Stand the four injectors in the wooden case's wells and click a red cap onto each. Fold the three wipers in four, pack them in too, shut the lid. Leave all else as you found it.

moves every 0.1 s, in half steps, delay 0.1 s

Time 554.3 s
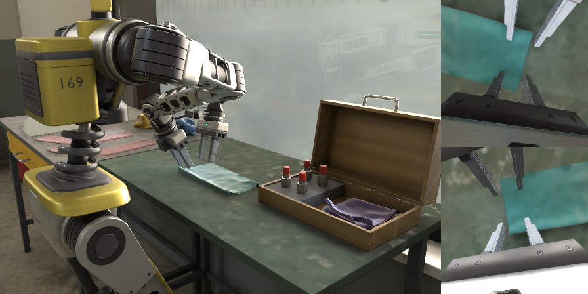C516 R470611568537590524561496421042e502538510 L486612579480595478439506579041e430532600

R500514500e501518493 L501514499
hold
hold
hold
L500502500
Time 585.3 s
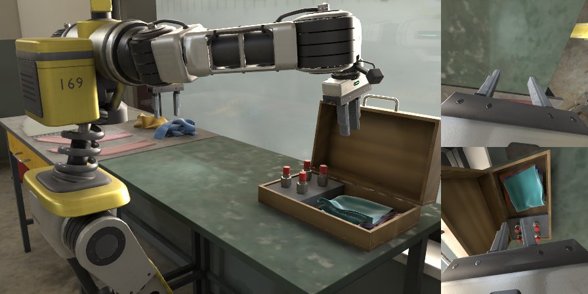C516 R574560486518597514423523441026e537509411 L454576588500600500417500444059e384513605

R536434541507500490500
R537436542510500490500
R538446544510500490500
R541458549508500488500
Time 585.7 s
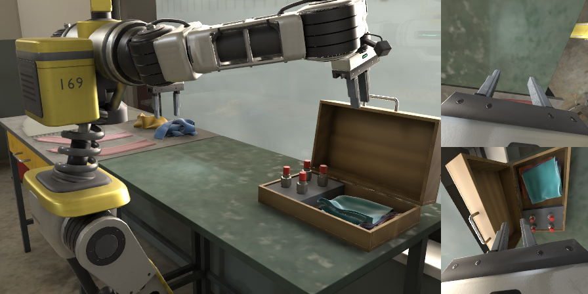C516 R582546496525595520425532442026e540505419 L454575588500600500417500444059e384513605

R547474555507500490500
R553488557505500491500e513486556
R554502556505500491500
R550514552507500493503
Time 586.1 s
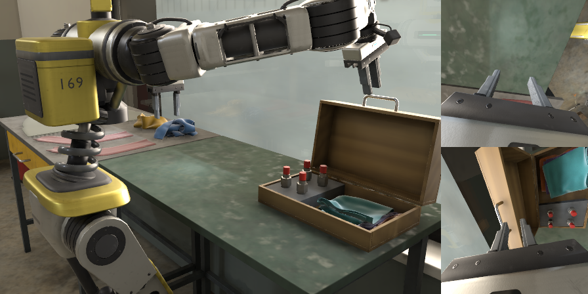C516 R593543508532592524427540444026e543503431 L454575588500600500417500444059e384513605

R538530538504500496500
R528540523
R517538513
R510528507501500499503
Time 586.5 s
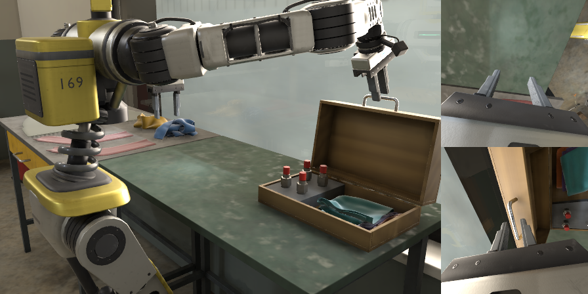C516 R600551514533591525428542444029e545506438 L454576588500600500417500444059e384513605

R506514503501500499495
hold
R500500500
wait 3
R500500500500500500497
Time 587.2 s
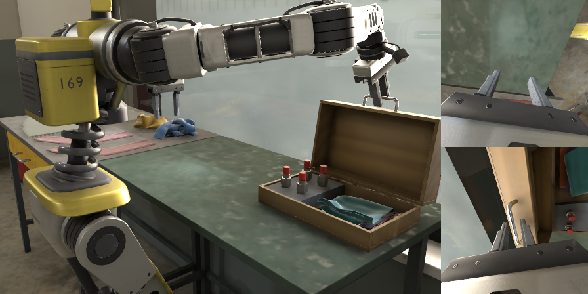C516 R600552514534591526428542445024e545506438 L454576588500600500417500444059e384513605

hold
R500500500500500500497
R500500500500500500497
R500500500500500500497
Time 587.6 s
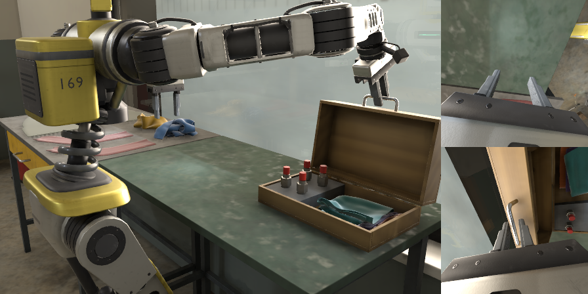C516 R600552514534591526428542445016e545506438 L454576588500600500417500444059e384513605

R500500500500500500497
R500500500500500500497
R500500500500500500497
R500500500500500500497
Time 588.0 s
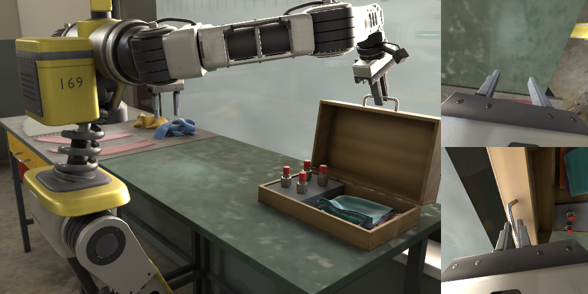C516 R600552514534591526428542445012e545506438 L454576588500600500417500444059e384513605

R500500500500500500497
hold
R499502499500500500497
hold
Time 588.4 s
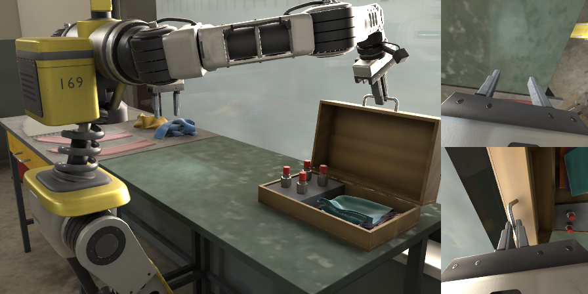C516 R600552514534590526428543445008e545506438 L454576588500600500417500444059e384513605

hold
R500502500
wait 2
R491498495
R484496488
R474496481499498501500
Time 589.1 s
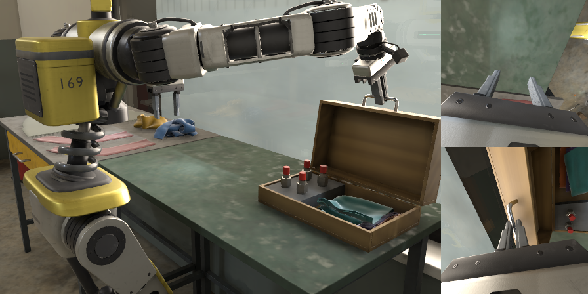C516 R599551513534590526428543445008e545506436 L454576588500600500417500444059e384513605

R468494476
R464496472
R459498468497500503500
R458500466
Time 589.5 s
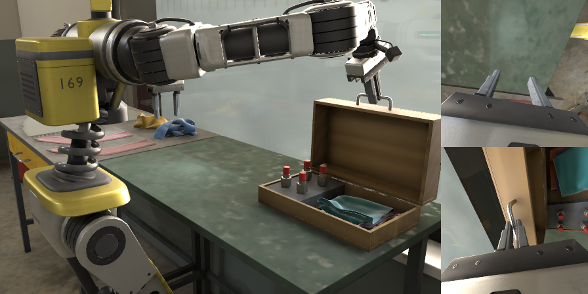C516 R592550508533591526428542445008e543506428 L454576588500600500417500444059e384513605

R458502466
R458506466
R459508468497500503500
R459510468e488498469
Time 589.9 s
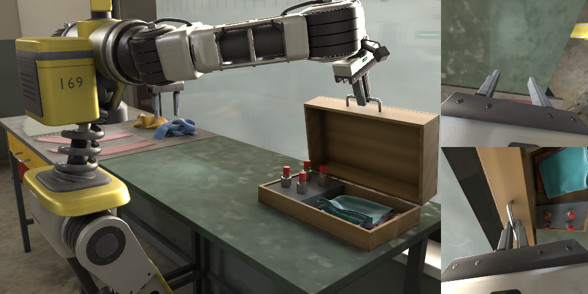C516 R583550501533591525428541445008e540507419 L454576588500600500417500444059e384513605

R459512468497500503500
R459516468
R461518469
R462520470497500503500
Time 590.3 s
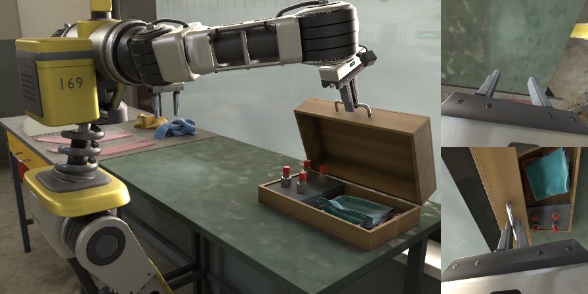C516 R574553494532592524427540444008e537509410 L454576588500600500417500444059e384513605

R462522470
R462524470
R464526472500500503500
R465528473499500504500
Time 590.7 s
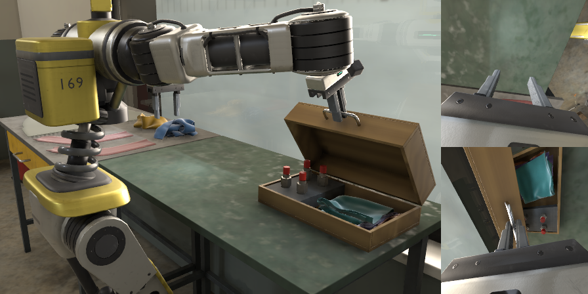C516 R564559487531592523427538444008e533511403 L454575588500600500417500444059e384513605

R466532474
R469534474499500501500
R469536474499500501500
R471538476
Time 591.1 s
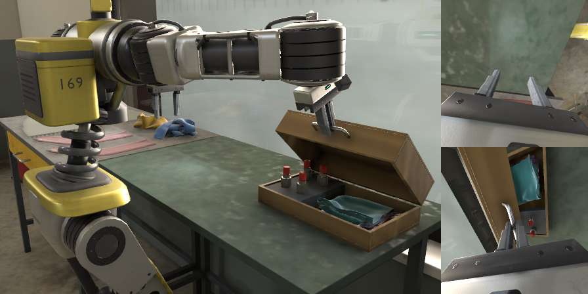C516 R558565482530593522427537443008e529514398 L454575588500600500417500444059e384513605

R472538477
R475540480497500503500
R475542480
R477544481
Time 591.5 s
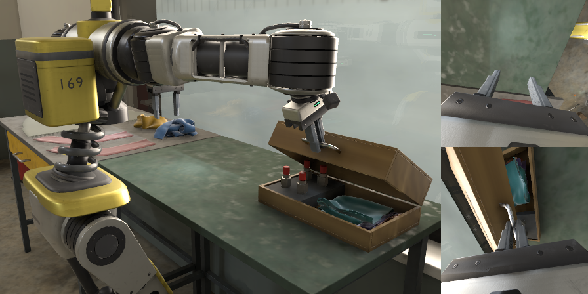C516 R552574477528594521426535442008e525517394 L454575588500600500417500444059e384513605

R478544482500502503500
R482546484
R484548485
R485548486499500501500
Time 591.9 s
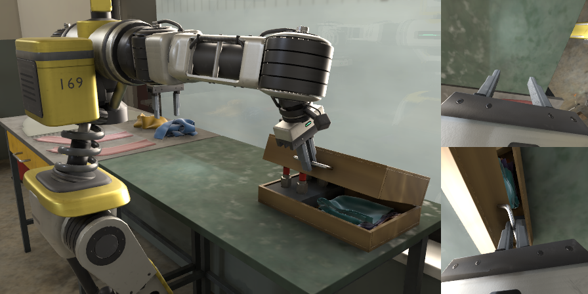C516 R547584473528594521426535442008e523518391 L454575588500600500417500444059e384513605

R487548488497500503500
R490542490
R493536493
R496526496
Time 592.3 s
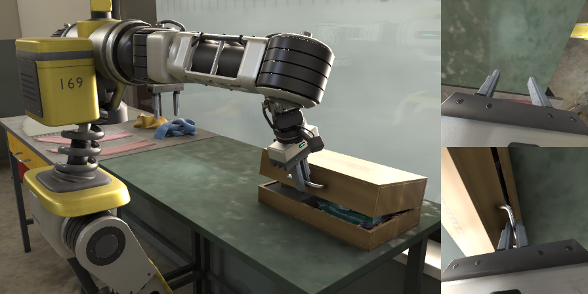C516 R544594471527594520426533442008e523519392 L454576588500600500417500444059e384513605

R498518496500502503500
R500512497
R501508499
R501504499
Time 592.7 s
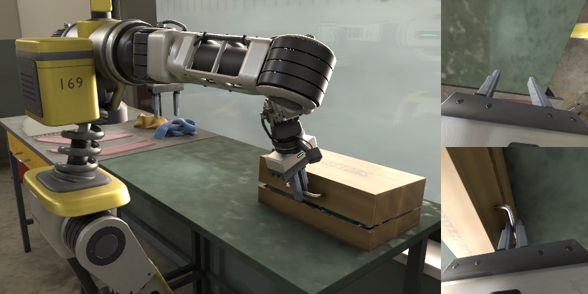C516 R543598471526595520425533442008e524519393 L454576588500600500417500444059e384513605

R501504499
R501504499
R501504499
R501504499
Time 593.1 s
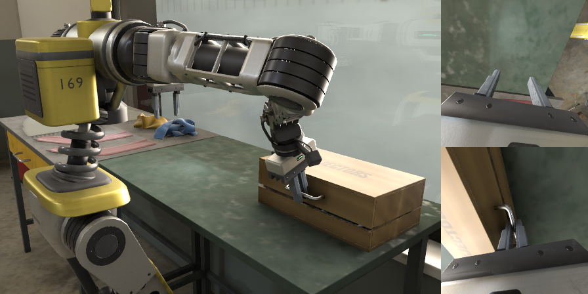C516 R543598470526594520426533442008e524520393 L454576588500600500417500444059e384513605

R501506499
hold
hold
hold
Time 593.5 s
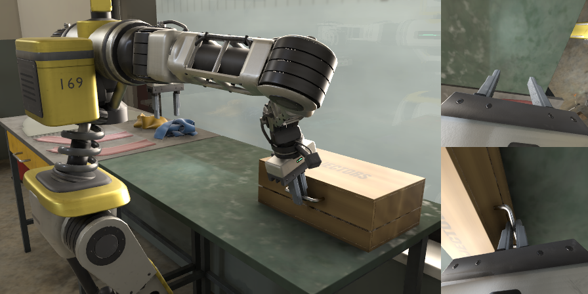C516 R543599470526595520425533442008e524520393 L454576588500600500417500444059e384513605

R503498500500502500503
hold
R501498501500500500511
hold
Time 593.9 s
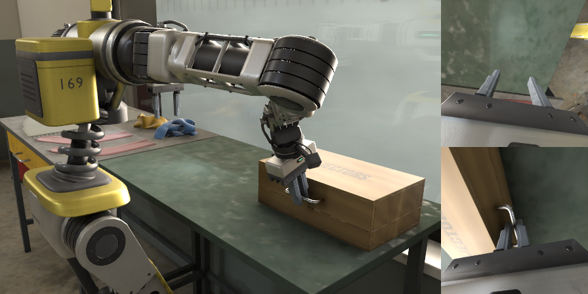C516 R543599470526595520425533442022e524520393 L454576588500600500417500444059e384513605

hold
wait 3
R496490496497500503500
R493476493496502507503
R493460493493502510500
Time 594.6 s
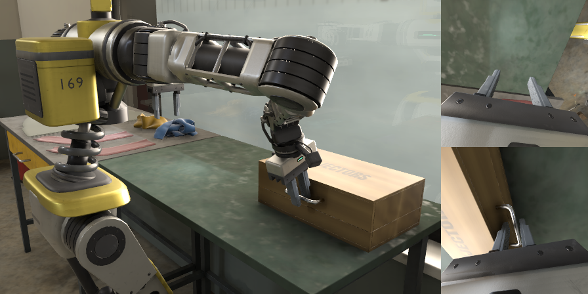C516 R543598470524595518425531442022e524519392 L454576588500600500417500444059e384513605

R493450493491500513506
R495442493488500516500
R501436490485500516508
R513440483488500513500
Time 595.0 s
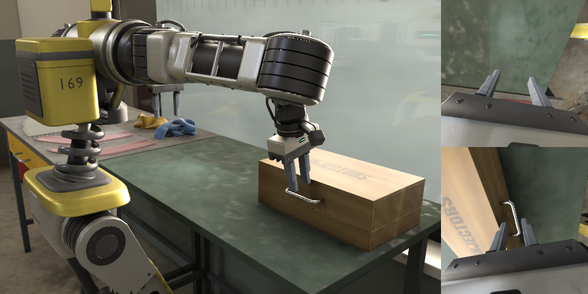C516 R542586468515598511422518441038e524518392 L454576588500600500417500444059e384513605

R524448471492500512507
R533454462495500509500
R537456460495500506508
R538456459493500507500
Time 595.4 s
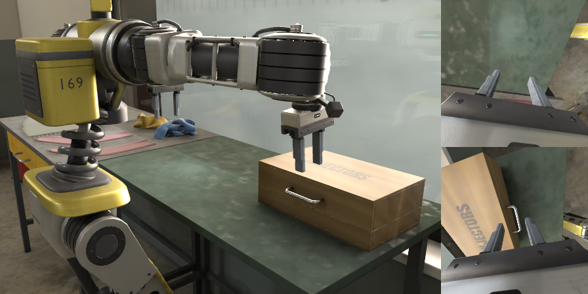C516 R547575461507600506421509440053e521517390 L454576588500600500417500444059e384513605

R535456459493500507505
R531462463495500506500
R527470471496500504500
R520478478496500504500
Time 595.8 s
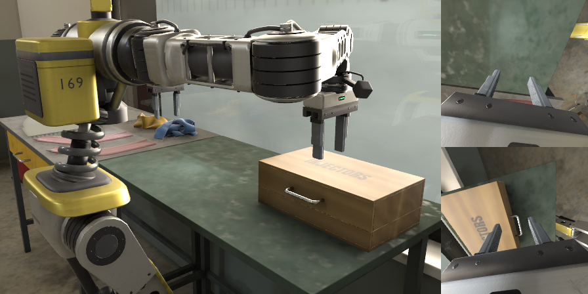C516 R554566453502600502421502439058e520517389 L454576588500600500417500444059e384513605

R514484485
R507490493
R501496499500500500505
R500500500
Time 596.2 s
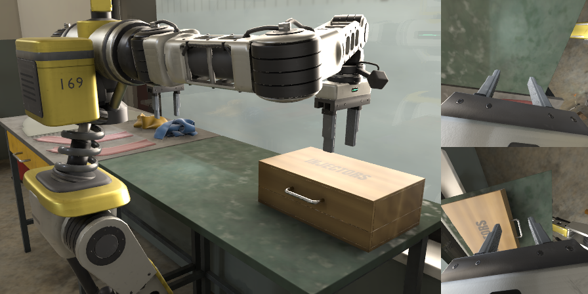C516 R557562450500600500421500439059e520516389 L454576588500600500417500444059e384513605

hold
hold
hold
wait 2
R500500500500500500503
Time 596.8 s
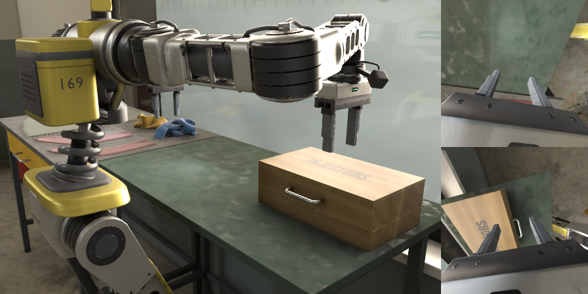C516 R557563450500600500421500439063e520516389 L454576588500600500417500444059e384513605

hold
R500500500500500500494
hold
hold
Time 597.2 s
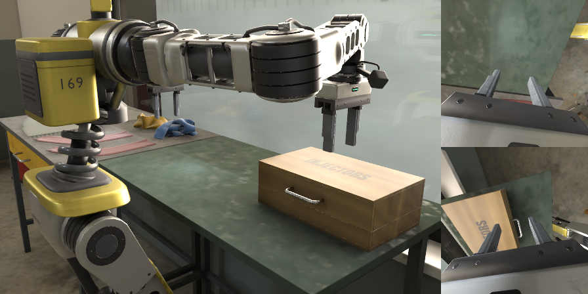C516 R557563450500600500421500439060e520516389 L454576588500600500417500444059e384513605

hold
hold
hold
hold
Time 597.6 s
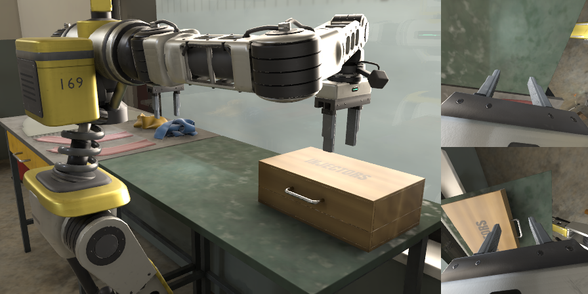C516 R557563450500600500421500439060e520516389 L454576588500600500417500444059e384513605

hold
hold
hold
hold
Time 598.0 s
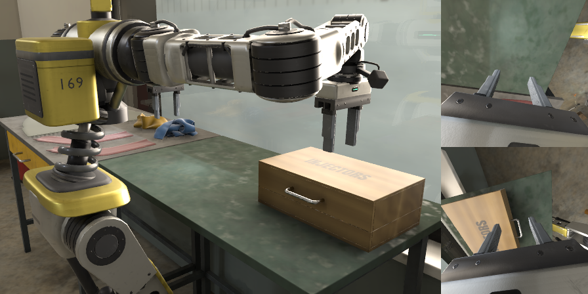C516 R557563450500600500421500439060e520516389 L454576588500600500417500444059e384513605

done
